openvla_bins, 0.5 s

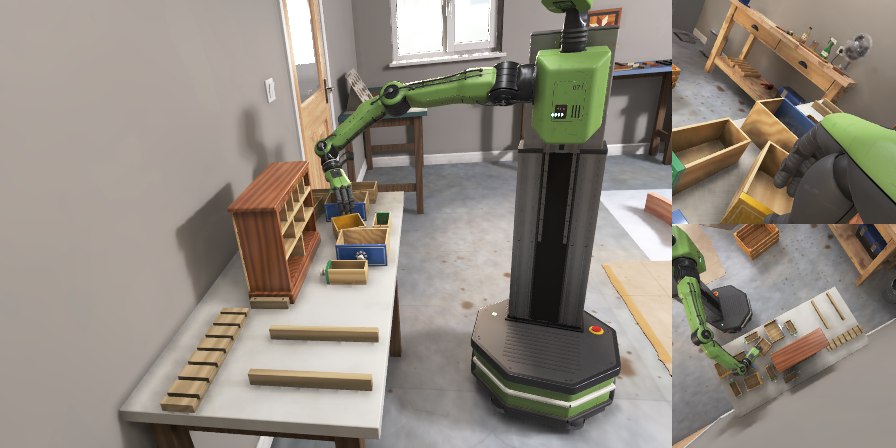R 40 -50 1480, 20 96 21, 18 18 -97, 25, tips 15 27 124, 21 67 125, 4 67 125, -12 68 121. Base. Camera 663, -11 -90 -42

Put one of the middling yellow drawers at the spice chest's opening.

131 148 136 133 130 140 66 128 128 128 128 128 128 128 128 128 128 128 128 128 128 128
